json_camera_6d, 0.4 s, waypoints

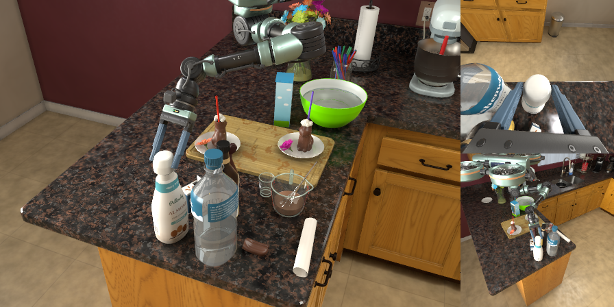R -168 17 1141, -31 95 -2, -88 -27 39, 56. Camera 921, 0 -82 -57
{"arm": {"position": [-0.168, 0.017, 1.141], "rotation": [-0.366, -0.142, -0.920, -0.878, -0.274, 0.392], "gripper": 0.056}}

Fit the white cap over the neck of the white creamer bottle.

{"arm": {"position": [-0.166, 0.028, 1.147], "rotation": [-0.366, -0.143, -0.920, -0.879, -0.271, 0.392], "gripper": 0.051}}
